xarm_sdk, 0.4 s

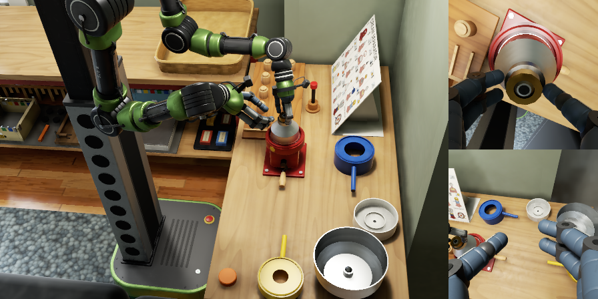R 471 -189 1213, 74 20 -64, 26 -96 0, 34, tips 0 -26 145, 12 25 147, -12 25 147. L 501 83 967, -2 2 -100, 36 -93 -3, 43, tips 0 31 145, 12 -29 146, -12 -29 146. Base. Camera 614 -1252 2190, -17 68 -72, 98 16 -9
right.set_servo_cartesian([471.0, -189.0, 1212.8, -179.8, -50.0, 15.0])
right.set_gripper_position(229)
right.move_thumb(0.0, -26.1, 145.2)
right.move_index(11.5, 24.9, 146.6)
right.move_middle(-11.5, 24.9, 146.8)
left.set_servo_cartesian([501.2, 82.8, 966.5, -178.4, 0.4, 21.3])
left.set_gripper_position(290)
left.move_thumb(0.0, 30.8, 145.2)
left.move_index(11.5, -29.2, 146.4)
left.move_middle(-11.5, -29.4, 146.5)
base.move(0.0, 0.0, 0.0)

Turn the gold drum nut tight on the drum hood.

right.set_servo_cartesian([471.4, -189.1, 1212.7, -179.8, -50.0, 15.1])
right.set_gripper_position(232)
right.move_thumb(0.0, -26.4, 145.3)
right.move_index(11.5, 24.7, 146.7)
right.move_middle(-11.5, 24.8, 146.9)
left.set_servo_cartesian([503.1, 82.2, 966.7, -179.0, -0.1, 59.2])
left.set_gripper_position(225)
left.move_thumb(0.0, 28.0, 145.2)
left.move_index(11.5, -22.4, 146.4)
left.move_middle(-11.5, -22.6, 146.5)
base.move(0.1, 0.0, 0.0)
